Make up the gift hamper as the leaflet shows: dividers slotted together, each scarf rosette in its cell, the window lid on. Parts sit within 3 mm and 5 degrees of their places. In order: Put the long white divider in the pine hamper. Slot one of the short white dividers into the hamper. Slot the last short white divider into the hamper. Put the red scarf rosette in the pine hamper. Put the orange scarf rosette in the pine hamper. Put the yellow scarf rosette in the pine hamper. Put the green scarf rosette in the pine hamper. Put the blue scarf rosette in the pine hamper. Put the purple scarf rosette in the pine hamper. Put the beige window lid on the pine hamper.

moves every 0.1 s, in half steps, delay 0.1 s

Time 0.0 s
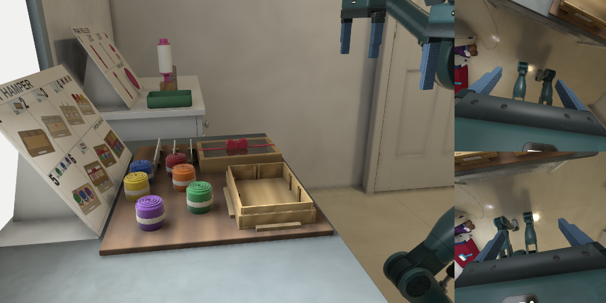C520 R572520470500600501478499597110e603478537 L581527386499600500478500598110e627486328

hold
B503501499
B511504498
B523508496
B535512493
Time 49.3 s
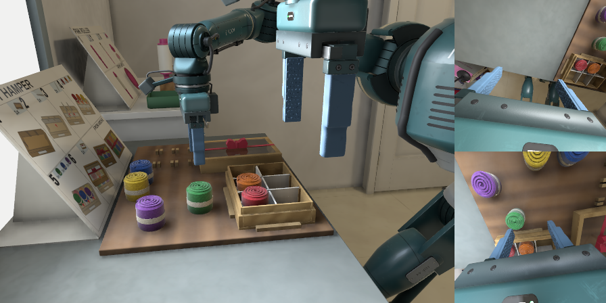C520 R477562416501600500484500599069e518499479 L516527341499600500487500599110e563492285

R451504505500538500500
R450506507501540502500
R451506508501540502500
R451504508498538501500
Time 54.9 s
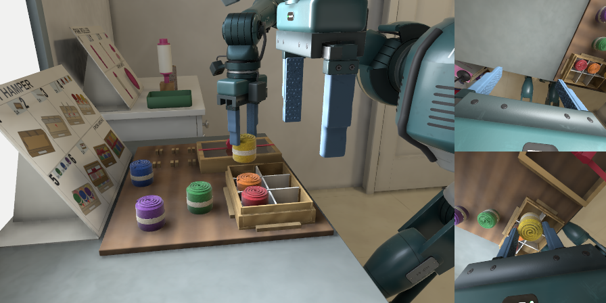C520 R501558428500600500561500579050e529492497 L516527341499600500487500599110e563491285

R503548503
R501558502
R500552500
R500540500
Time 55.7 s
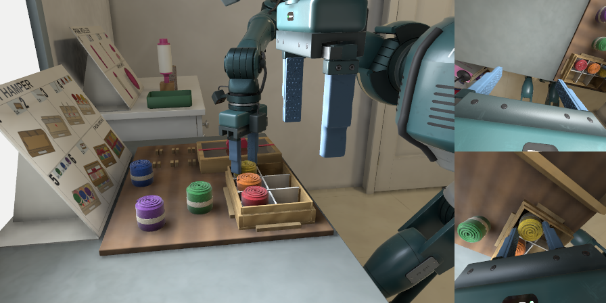C520 R502574428500600500561500579050e526498496 L516527341499600500487500599110e563491285

hold
hold
hold
hold
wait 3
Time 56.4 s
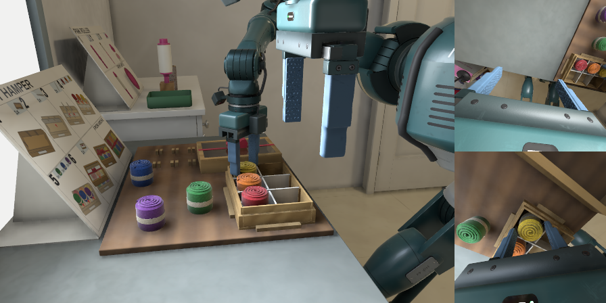C520 R502574428500600500561500579060e526498496 L516527341499600500487500599110e563491285

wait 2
R500480500
R497458497e510478499
R484440485e505470488
R469436471500500500509e495472470
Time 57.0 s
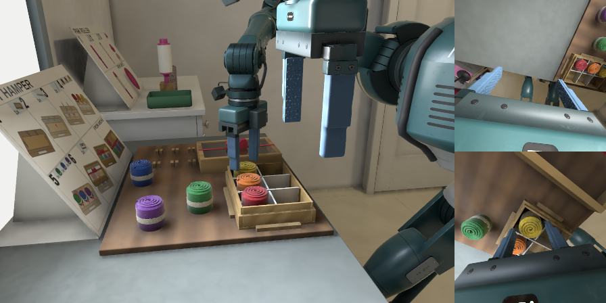C520 R502570428500600500561500579060e527496496 L516527341499600500487500599110e563491285

R447462451
R429496434
R426516427
R431518433
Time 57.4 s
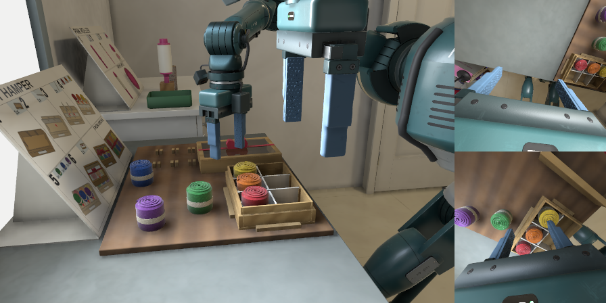C520 R491562418500600500561500579069e522493485 L516527341499600500487500599110e563491285

R445514450
R464508468
R483504483
hold
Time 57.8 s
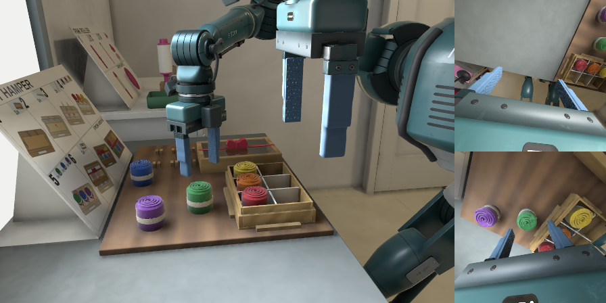C520 R479565407500600500561500579069e517497471 L516527341499600500487500599110e563491285

hold
hold
hold
R500512500
R499524498
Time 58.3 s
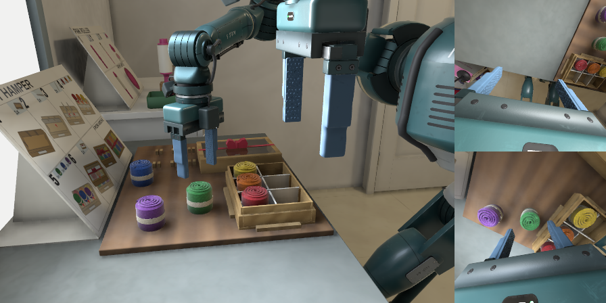C520 R479565406500600500561500579069e516497471 L516527341499600500487500599110e563491285

R499538498
R499542496e495514494
R500536497e497510497
R500526500499502498475e497508497
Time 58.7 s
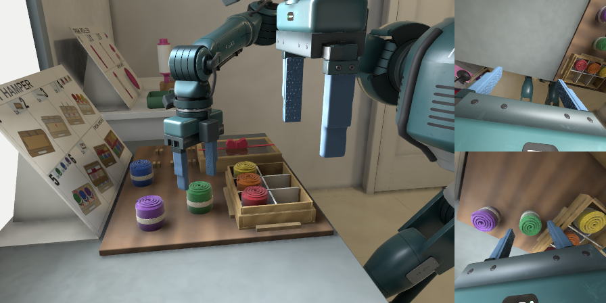C520 R479572406500600500561500579069e515500470 L516527341499600500487500599110e563491285

R500514500e499504498
R500506500500500500500e500502500
Re500500500
hold
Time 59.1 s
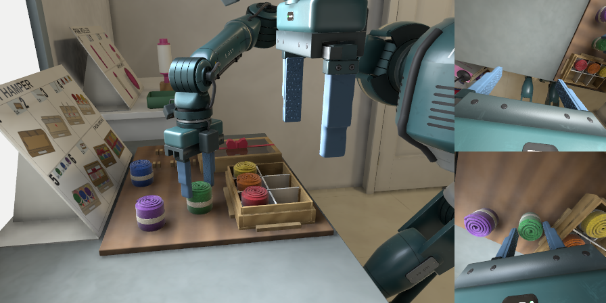C520 R479576406500600500562500579051e515501469 L516527341499600500487500599110e563492285

hold
hold
R500500500500500500490
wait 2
R500482500
R500462500
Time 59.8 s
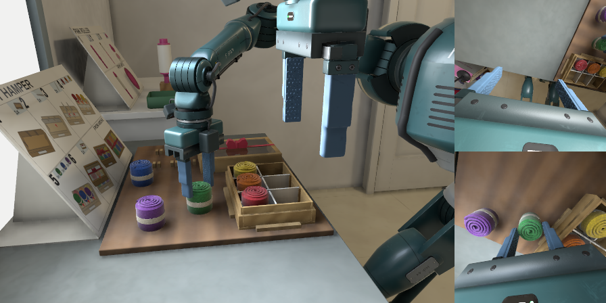C520 R479575406500600500562500579050e515501469 L516527341499600500487500599110e563492285

R502436499
R507420499
R531420496
R560436490
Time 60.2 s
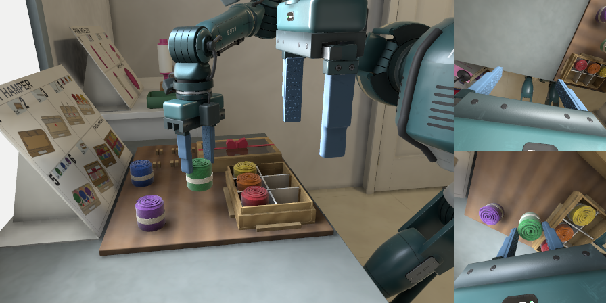C520 R480561406500600499562500579050e517496470 L516527341499600500487500599110e563492285

R583466486
R596494485e516472512
R600510484e514474507
R600512484
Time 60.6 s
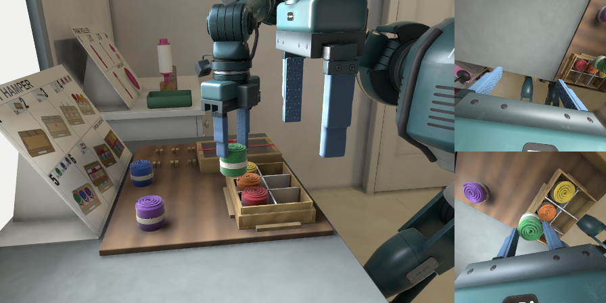C520 R498555403500600500562501579050e521489474 L516527341499600500487500599110e563492285

R596512485
R584510487
R562506489
R540504491
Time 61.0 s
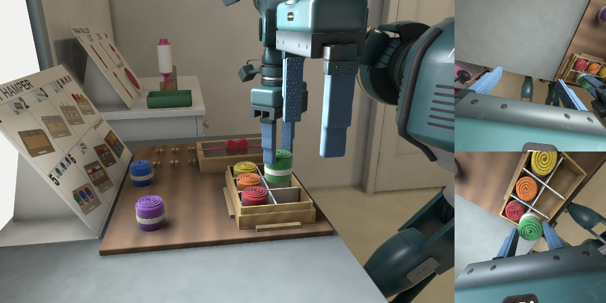C520 R518558400500600500562501579050e523485473 L516527341499600500487500599110e563491285

R520502496
hold
R500500500
hold
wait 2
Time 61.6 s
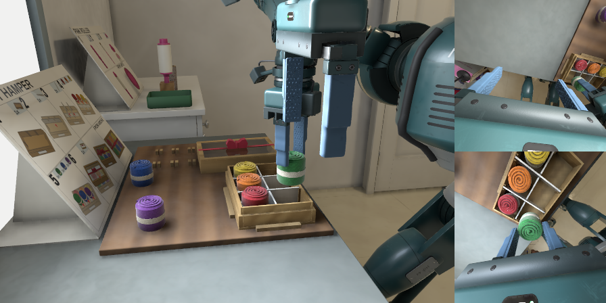C520 R521558399500600499562500579050e523484472 L516527341499600500487500599110e563491285

hold
R500516500
R498532501501500502500e495506491
R498548501e491512487
R500556500e488520486
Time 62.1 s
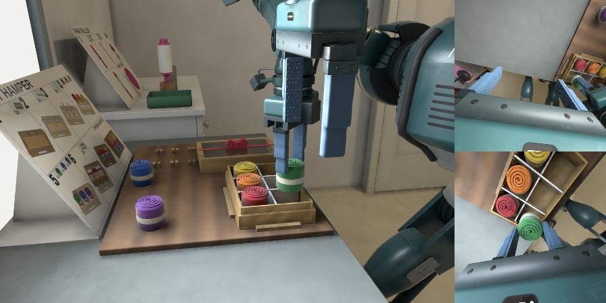C520 R521563399500600500562500579050e522485471 L516527341499600500487500599110e563491285

R500554500e487522488
R500540500e491516489
R500526500
R500518500
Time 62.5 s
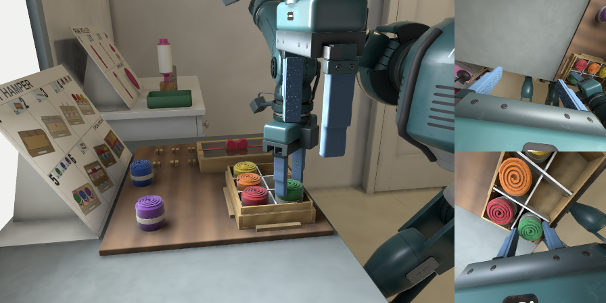C520 R521573399500600500562500579050e520489469 L516527341499600500487500599110e563491285

R500508500
R500502500500500500510
hold
hold
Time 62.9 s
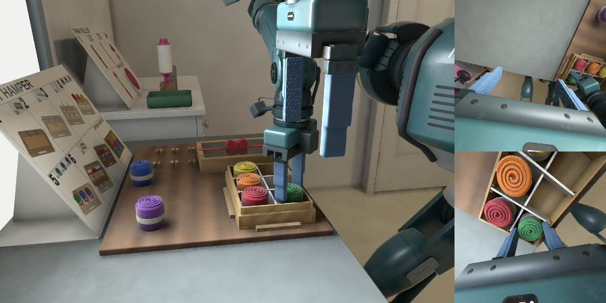C520 R521574399500600500562500579055e519490468 L516527341499600500487500599110e563491285

hold
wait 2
R500482500
R497462500
R485440508
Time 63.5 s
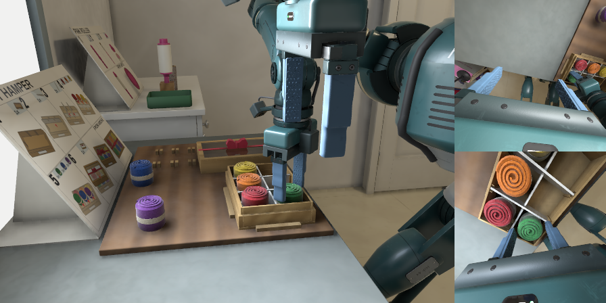C520 R521573399500600500562500579060e519489469 L516527341499600500487500599110e563492285

R468432515500500500509
R440452529
R416482541e503510537
R405502549e499520533
